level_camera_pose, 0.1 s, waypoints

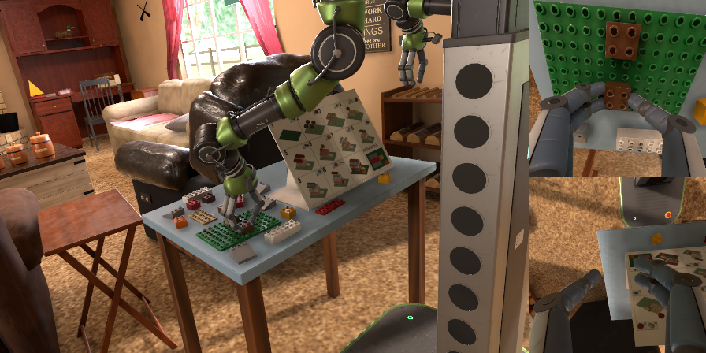R 444 172 1228, 0 100 0, -75 0 -66, 43, tips 0 -31 145, 12 29 147, -12 29 147. L -107 434 900, -5 100 -3, 80 6 60, 25, tips 0 20 143, 12 -22 146, -12 -22 146. Base. Camera 462, -4 33 94, 99 13 0
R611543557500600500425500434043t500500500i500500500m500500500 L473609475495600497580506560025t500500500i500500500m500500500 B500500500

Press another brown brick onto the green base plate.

Ri500499500m500499500 L473609475495600497580505560030t500502500i500498500m500498500
